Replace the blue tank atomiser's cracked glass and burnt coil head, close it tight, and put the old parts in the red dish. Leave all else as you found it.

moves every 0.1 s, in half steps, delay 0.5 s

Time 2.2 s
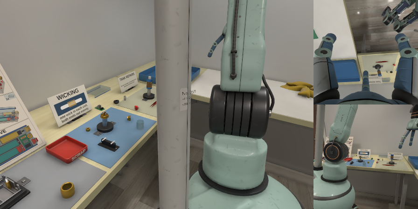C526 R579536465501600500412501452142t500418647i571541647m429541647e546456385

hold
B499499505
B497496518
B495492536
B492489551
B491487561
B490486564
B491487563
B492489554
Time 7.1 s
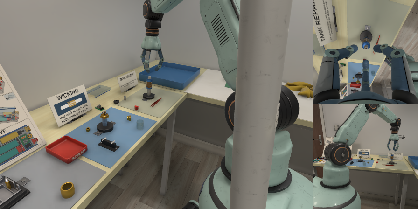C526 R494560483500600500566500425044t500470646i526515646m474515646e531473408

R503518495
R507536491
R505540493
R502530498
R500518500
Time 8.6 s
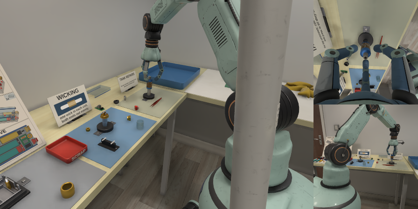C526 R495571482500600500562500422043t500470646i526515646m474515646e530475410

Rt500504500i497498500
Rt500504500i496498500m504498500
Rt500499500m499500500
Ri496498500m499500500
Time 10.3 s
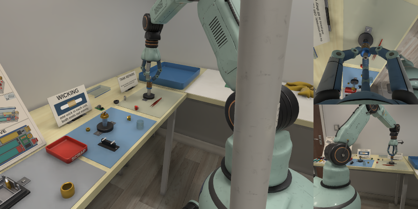C526 R495571482500600500583500444022t500481646i515510645m482510646e530475409

R502500500500388500500
R502498500500388500500
R502498500500388500500
R502500502500388500500
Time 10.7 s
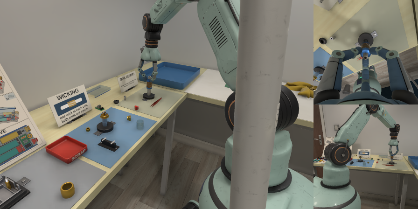C526 R495571482500600500599500510021t500481646i515509645m482509646e530475409

R502500502500388502500
R502500502500388502500
R502500502502388500500
R502498502502386500500
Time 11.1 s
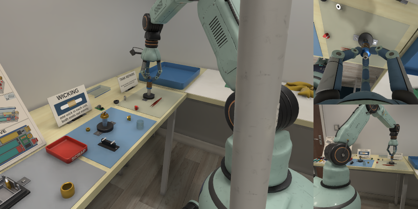C526 R495571482500600500559500581021t500481646i516509646m484510646e530475409

R500498502500390500500
R500500502500388500500i480490488m519489489
R500500502502388502500
R500498502502388502500
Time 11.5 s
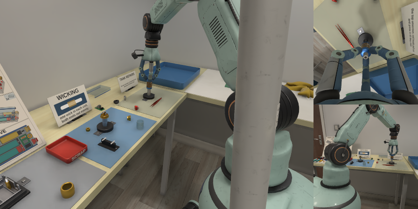C526 R495571482499600500479500598021t500481646i516508646m484510646e530475409

R500498502500390500500
R500500502500390500500
R500500502502388500500
R500498502502390500500
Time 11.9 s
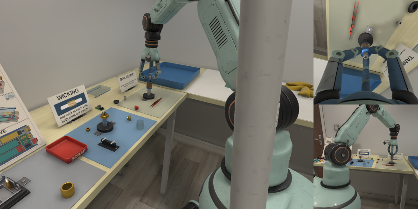C526 R495571482500600500408500539021t500481646i516509646m484510646e530475409

R500498502500386500500
R500500502500388502500
R500500500500388502500
R500498500502388500500
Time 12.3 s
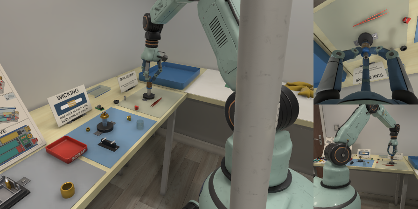C526 R495571482500600500409500458021t500482646i516510646m484510646e530475409

R500500500502412500500
R500500500500458500500
Rt501513493i484489491m518491490
Rt501511494i488491493m515493492
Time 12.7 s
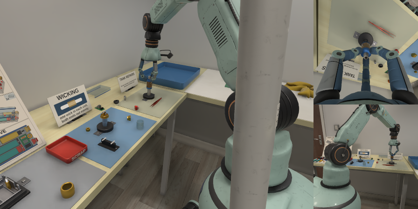C526 R495570482500600500462500408021t500482646i516510646m483510646e530475409

hold
Rt500506498i493496497m508496497
R500500500500502500500t500501500i499500500m500499500
R500498500500504500500t500498500i501501500m498501500
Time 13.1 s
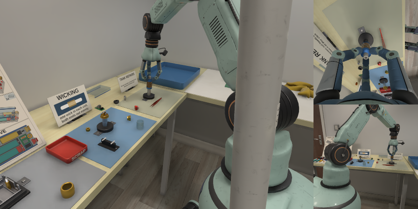C526 R495570482500600500521500402021t500482646i515510646m483510646e530475409

R500500500500510500500t500496500i503502500m497502500
R500500500500536500500t500495500i505503500m496502500
R500500500500578500500t500495500i506503500m496502500
R500500500500608500500i504502500m498501500
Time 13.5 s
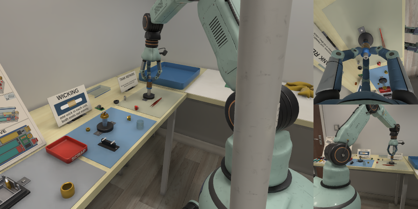C526 R495570482500600500521500402022t500482646i516510646m483511646e530475409

R500500500500616500500
R500500500498618500500
R500500500498618500500
R500502500500618498500
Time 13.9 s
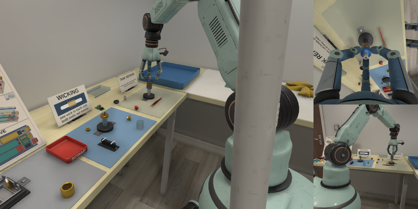C526 R495570482500600500508500400029t500478646i519512646m480512646e530475409

R500500500500616498500
R500500500498618500500
R500500500498616500500
R500500500500618500500
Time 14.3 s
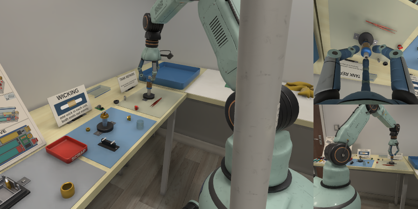C526 R495570482499600500423500436036t500474646i523514646m478513647e530475409

R500500500500620500500
R500500500498618500500
R500502500498618500500
R500502500500616498500
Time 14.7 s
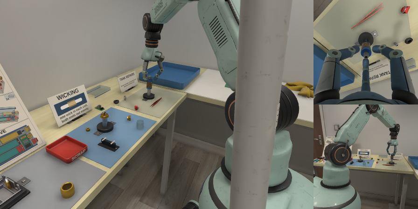C526 R495570482500600500400500508036t500474646i523514646m478513647e530475409

R500500500500616498500
R500500500500618500500
R500500500500620500500
R500500500500620500500
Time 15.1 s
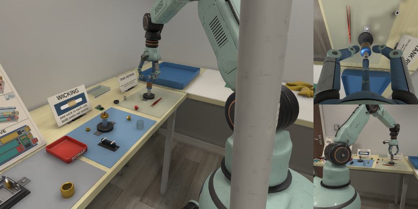C526 R495570482500600500453500588036t500474646i523514646m478513647e530475409

R500500500500616500500
R500500500498618500500
R500500500498616500500
R500500500500618500500
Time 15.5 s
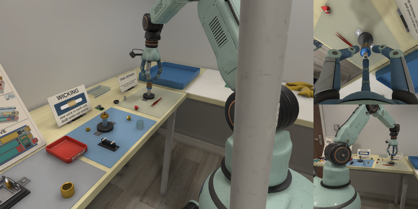C526 R495571482500600500539500592036t500474646i523514646m478513647e530475409

R500500500500620500500
R500500500500618498500
R500500500498616498500
R500500500500592500500
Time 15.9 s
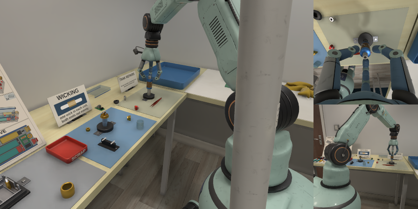C526 R495571482500600500592500538036t500474646i523514646m478513647e530475409

R500500500500546500500
hold
hold
hold
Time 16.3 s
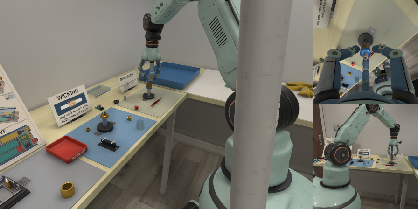C526 R495571482500600500588500453036t500474646i523514646m478513647e530475409

Rt500504500i497498500m504497500
hold
Rt500504500m504497500
Rt500504500i497498500m504498500
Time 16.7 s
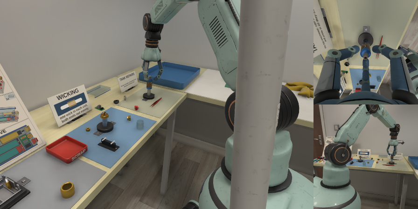C526 R495571482500600500561500421036t500474646i523514646m478513647e530475409

Rt500504500i497498500m501500500
Rt500504500i497498500
Rt500499500i497498500
Ri496498501
Rt500504499i498498499m504497498
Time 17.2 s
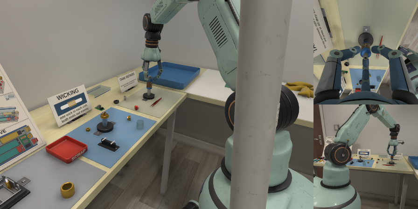C526 R495571482500600500561500421028t500478646i520512646m481511647e530475409

Rt500509497i492495496m510494496
Ri492495495m511494495
Rt500509496i490495495m512493495
R500500500500476500500t500510496i489494494m512493494
R500500500500432500500m512492494
R500500500502400500500
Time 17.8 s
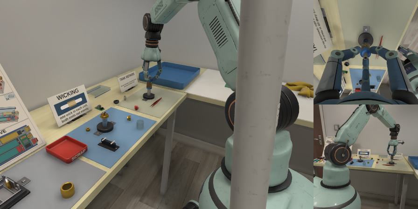C526 R495571482500600500561500421023t500481647i516509646m482511647e530475409

R500500500502390502500t500511495i489493494m514493493
R500500500500390500500t500512494i488492493m516493492
R502500500500388500500t500513494i487491492m517492491
R502500500500388500500
R502500500500390500500
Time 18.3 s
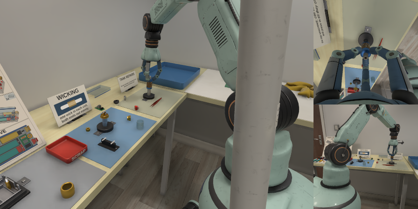C526 R495571482500600500578500437022t500481646i516510646m482510646e530475409

R502500500500390500500
R502498500500390502500
R502498502500390502500
R502500502502390500500
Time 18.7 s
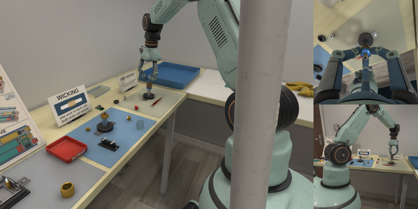C526 R495571482500600500599500516022t500481646i515510646m483510646e530475409

R502500502502388500500m516493492
R502498502500390500500
R502498502500390500500
R500500502502390502500
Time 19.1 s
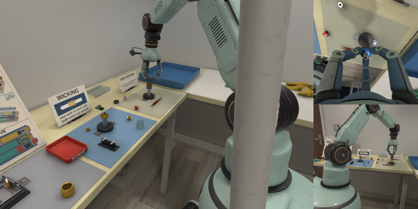C526 R495571482500600500554500584022t500481646i516509646m483510646e530475409

R500500502502390502500
R500498502500390500500
R500498502500390500500
R500500502500388500500i484492492
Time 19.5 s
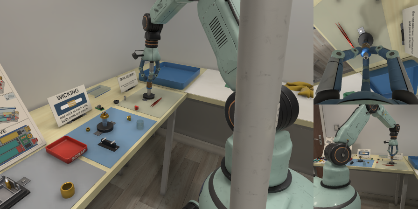C526 R495571482500600500465500594022t500481646i517509646m484510646e530475409

R500498502502390502500
R500498502502388502500
R500500500502390500500
R500500500500390500500
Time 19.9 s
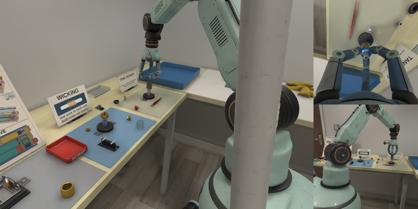C526 R495571482500600500412500547022t500482646i517509646m484511646e530475409

R500498500500390500500
R500498500500390500500
R500500500502388502500
R500500500502390502500
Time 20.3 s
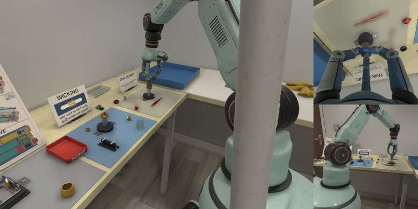C526 R495570482500600500406500465022t500482646i517510646m484511646e530475409

R500498500500414500500
R500500500500458500500
hold
R500498500500500500500
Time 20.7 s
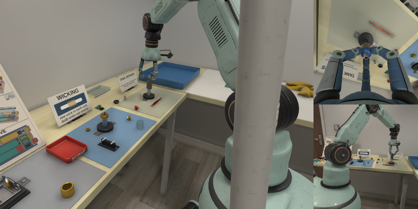C526 R495570482500600500463500407022t500482646i516510646m484511646e530475409

hold
Rt501513494i485492493
Rt500507497i492496496m508495496
R500500500500502500500t500499500i499500500m500499500
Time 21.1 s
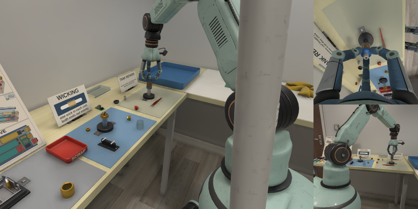C526 R495570482500600500522500402021t500482646i516510646m484511646e530475409

R502500500500504500500t500498500i502501500m498501500
R500500500500508500500t500496500i504502500m497502500
R500500500500536500500t500494500i505502500m496503500
R500500500500580500500t500494500i505502500m496502500
R500500500500608500500t500496500i503501500m497501500
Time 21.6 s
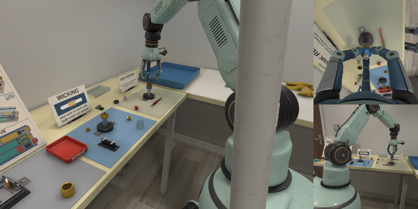C526 R495570482500600500522500402022t500482646i516510646m483511646e530475409

R500500500498616500500
R500500500498616500500m500499500
R500500500498618498500
R500500498498618498500
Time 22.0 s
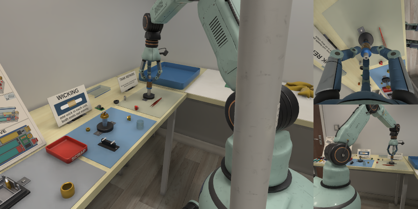C526 R495570482500600500509500400030t500478646i520512646m480513646e530475409

R500500500500618500500
R500500500500618500500
R500500500500618500500
R500500500498616498500
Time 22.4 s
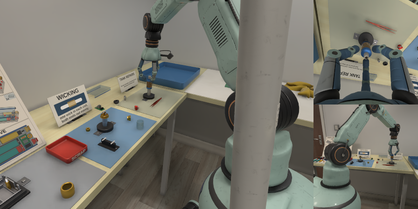C526 R495570482499600500431500427036t500474646i522513646m477514646e530475409

R500500500498618500500
R500500500500618500500
R500500500500616500500
R500500500498618500500
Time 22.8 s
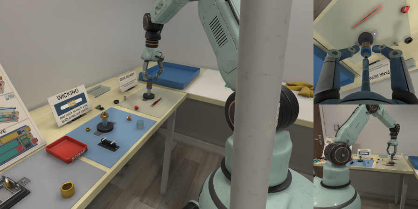C526 R495570482500600501402499519036t500474646i522513646m478513646e530475409

R500500500498620500500
R500500500500616498500
R500500500500616498500
R500500500500616500500
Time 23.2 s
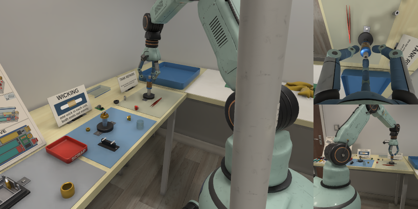C526 R495570482500600501452499588036t500474646i522513646m478513646e530475409

R500500500500618500500
R500500500500620500500
R500500500500618500500
R500500500500616500500
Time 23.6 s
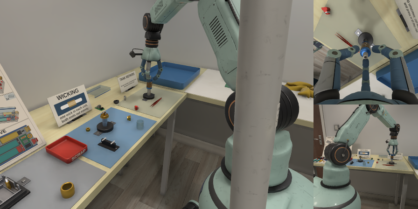C526 R495570482500600500529500596036t500474646i522513646m478513646e530475409

R500500500498620500500
R500500500498618500500
R500500500500618498500
R500500500500590498500
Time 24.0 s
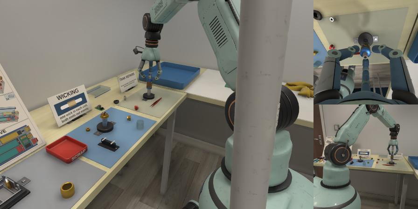C526 R495570482500600500593500538036t500474646i522513646m478513646e530475409

R500500500500546500500
hold
hold
Rt500504500i496498500m504498500
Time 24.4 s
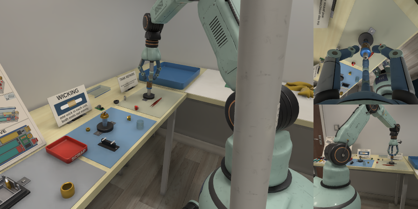C526 R495570482500600500588500452036t500474646i522513646m478513646e530475409

hold
Rt500504500m504498500
Rt500504500i496498500m504497500
Rt500504500i496498500m504497500
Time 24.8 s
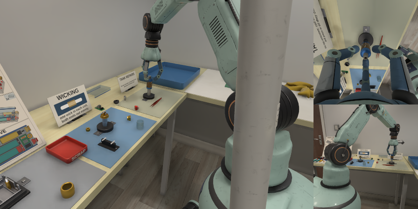C526 R495570482500600500561500421036t500474646i522513646m478513646e530475409

Rt500504500i496498500m500500499
Rt500501500i500499500m502499499
Rt500505498i494496497m508495496
Rt500509496i489493494m514492494
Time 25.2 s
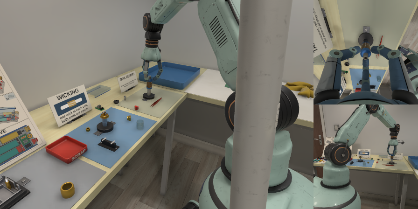C526 R495570482500600500561500421026t500479646i518511646m481511647e530475409

hold
R500500500500492500500i489495495
R500500500500454500500m511492494
R500498500500412500500
R500498500500394500500t500509496i489493495m513493494
R500500500500390502500t500511495i488492493m515493493
R500500500500390502500t500512494i487491492m517493492
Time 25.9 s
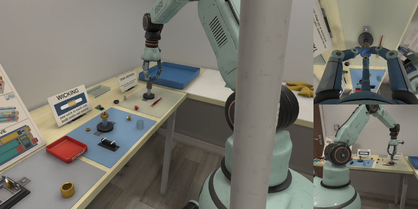C526 R495570482500600500562500421023t500481646i516509646m483510646e530475409

R500498500502390500500i486491492m517492491
R500498500502390500500
R502498500500388502500t500512494
R502498500500388502500
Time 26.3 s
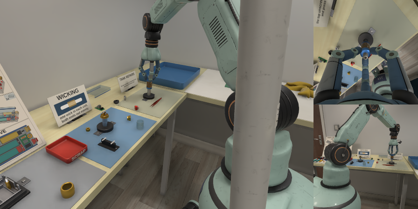C526 R495570482500600500597500475022t500481646i515510646m482509646e530475409

R500498500500390500500
R500498500502390500500
R502498500500390500500
R502498500500390500500
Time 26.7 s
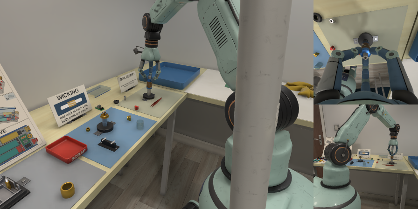C526 R495570482500600500584500554022t500481646i515510646m483509646e530475409

R502498502500388500500i486490492m516493493
R502498502500390502500
R500498502500390502500
R500498500502390500500
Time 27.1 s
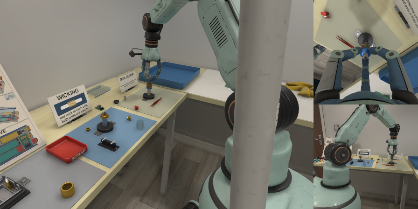C526 R495570482500600501516499599022t500481646i516509646m483509646e530475409

R500500500502390500500
R502498502500390500500
R502498502500390500500
R500500500500388500500i484491491
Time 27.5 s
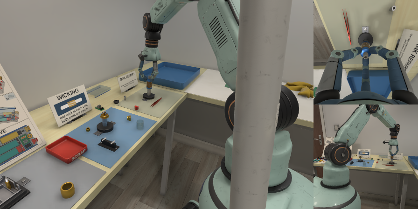C526 R495570482500600500437500578022t500481646i517509646m484509646e530475409

R500498500500390500500
R500498502500390502500
R500500502502390502500
R502498500502390500500
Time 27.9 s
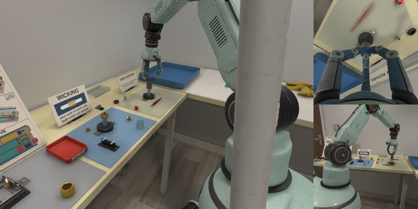C526 R495570482500600500400500506022t500481646i517509646m484510646e530475409

R500498500502388500500i484490491m515491492
R500500502500388500500
R500498502500398500500
R500498500500436500500
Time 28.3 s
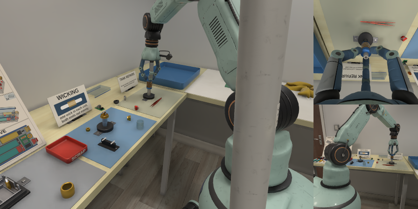C526 R495570482500600500428500430022t500482645i517510646m484510647e530475409

hold
hold
hold
Rt500506498i492495496m509496496
